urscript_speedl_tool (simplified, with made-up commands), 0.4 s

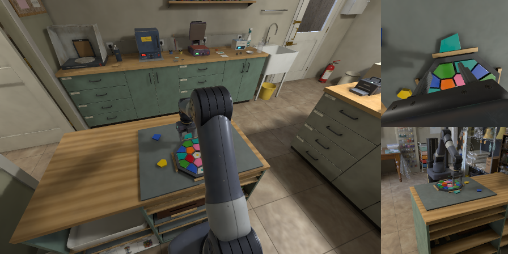R -19 610 596, 0 100 0, 91 0 42, 67. Base. Camera 1532, 0 66 75, 100 0 0

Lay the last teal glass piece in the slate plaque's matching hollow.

speedl(in_tool([0.087, 0.059, 0.018, 0.00, 0.00, 0.02]), a=5)
rq_move(100)
set_base([0.000, 0.000, 0.000])
